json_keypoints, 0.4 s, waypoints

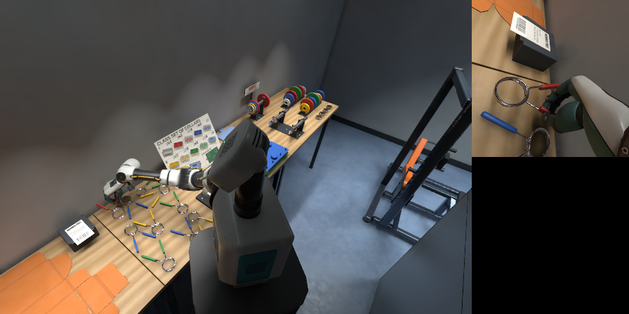R 498 -551 75, 5 -8 -100, 97 23 3, 4, tips 15 38 124, 23 57 125, 7 57 125, -10 42 57, -22 42 51. Base. Camera 129 357 1099, -20 -73 -65, -98 21 5
{"arm": {"points": [491.2, -541.7, 194.6, 486.2, -554.1, 74.7, 509.2, -548.6, 75.5], "thumb": [14.9, 38.0, 124.1], "index": [22.9, 56.8, 125.2], "middle": [6.9, 56.5, 124.9], "ring": [-9.8, 41.8, 56.7], "little": [-21.7, 41.5, 51.3]}, "base": [0.0, 0.0, 0.000]}

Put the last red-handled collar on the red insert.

{"arm": {"points": [488.6, -512.1, 276.7, 486.5, -524.0, 156.9, 505.5, -517.8, 157.7], "thumb": [17.3, 58.0, 116.0], "index": [21.5, 47.5, 121.5], "middle": [5.6, 46.9, 120.3], "ring": [-9.8, 42.7, 55.8], "little": [-21.4, 41.6, 51.2]}}
